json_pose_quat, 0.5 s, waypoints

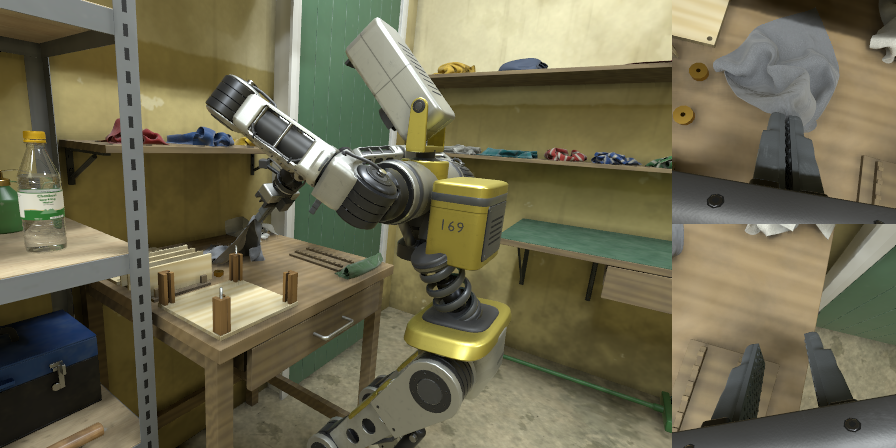R 510 -209 947, 55 2 -84, 39 -89 23, 34. L 492 54 955, 67 1 -74, 1 -100 0, 2. Base. Camera -298 791 1182, 57 -79 -22, -80 -59 6
{"right": {"position": [0.510, -0.209, 0.947], "rotation": [0.056, 0.931, 0.227, 0.281], "gripper": 0.034}, "left": {"position": [0.492, 0.054, 0.955], "rotation": [0.002, -0.933, -0.002, -0.361], "gripper": 0.002}, "base": [0.000, 0.000, 0.000]}

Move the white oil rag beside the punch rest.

{"right": {"position": [0.651, -0.205, 0.923], "rotation": [0.001, 0.906, 0.004, 0.424]}, "left": {"position": [0.492, 0.055, 0.954], "gripper": 0.000}}
